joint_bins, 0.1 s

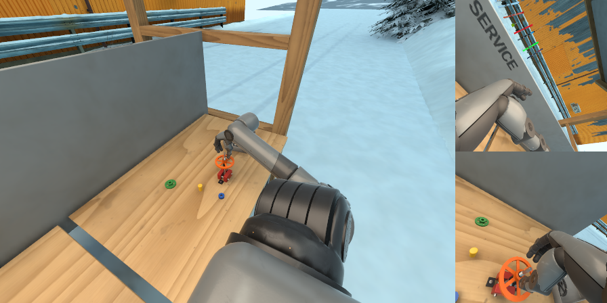R joints -22 44 32 109 49 -66 4, 400 -611 172, 2 1 -100, 95 -31 2, 41, tips 17 16 124, 26 72 125, 6 73 125, -13 41 61. L joints 10 61 35 121 98 -59 98, 533 320 628, 31 -95 10, -92 -27 30, 96, tips 17 13 122, 29 -106 123, 6 -107 125, -18 -107 121. Torso joints 782. Base. Head -62 41. Camera 90 -74 706, 36 -67 -65, -88 -47 0

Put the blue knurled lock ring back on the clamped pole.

125 130 133 135 133 123 126 189 128 123 128 128 132 128 128 133 128 128 128 129 128 128 128 128 128 128 128 255 128 128 128 128 128 128 128 128 128 128 128 128 128 128 128 128 128 128
